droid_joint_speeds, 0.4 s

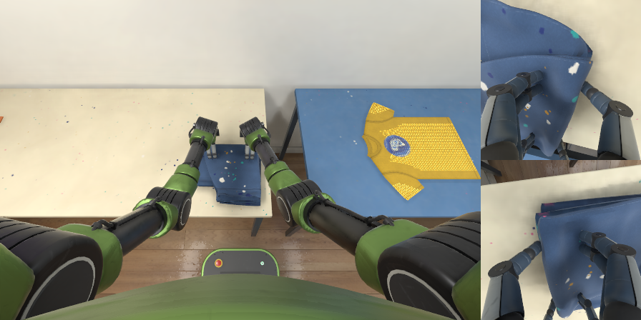R joints -20 24 53 -16 -48 -150, 608 -41 862, -12 1 -99, -99 3 12, 54, tips 0 -36 145, 12 35 146, -12 35 147. L joints -11 21 58 -12 -48 -158, 613 132 860, -13 -1 -99, 99 10 -13, 54, tips 0 36 146, 12 -35 147, -12 -35 147. Torso joints 788. Base. Head 0 63. Camera 98 1 1773, 45 0 -89, 0 -100 0

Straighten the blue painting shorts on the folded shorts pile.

[-0.03, -0.06, 0.08, -0.16, 0.11, 0.11, 0.58, 0.000, 0.000, 0.000, 0.000, 0.000, 0.000, 0.000, 0.000, 0.000, -0.02, -0.08, 0.12, -0.10, 0.12, 0.08, 0.70, 0.000, -0.017, -0.003, 0.000, 0.013, -0.003, 0.000, 0.015, -0.003, 0.000, 0.000, 0.000, 0.000, 0.00, 0.00]
